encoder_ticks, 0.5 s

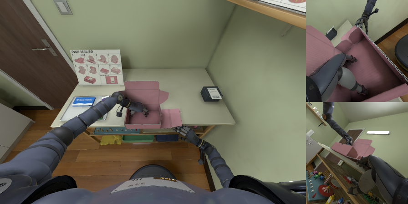R joints -9 19 -3 64 135 -72 -130, 395 -178 737, 49 71 -50, 28 41 87, 80, tips 15 0 124, 21 94 125, 4 94 126, -12 95 122, -27 92 108. L joints 40 31 -56 80 81 -62 -60, 510 102 795, 1 -1 -100, -4 100 -1, 96, tips 15 8 124, 21 -101 126, 4 -105 124, -13 -102 121, -28 -100 105. Torso joints 745. Base. Head 0 52. Camera 124 0 1450, 62 0 -79, 0 -100 0
1945,2268,2009,2778,3586,1233,570,80,15,0,124,21,94,125,4,94,126,-12,95,122,-27,92,108,2502,2406,1411,2953,2972,1341,1362,96,15,8,124,21,-101,126,4,-105,124,-13,-102,121,-28,-100,105,745,0,0,2048,2047,2639

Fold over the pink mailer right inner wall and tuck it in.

1983,2362,1951,2962,3512,1351,784,80,15,-1,124,21,94,125,4,95,125,-12,95,122,-27,95,106,2500,2401,1404,2938,2967,1340,1357,94,15,7,124,21,-101,125,4,-103,125,-13,-103,121,-28,-101,104,745,0,0,2048,2046,2639
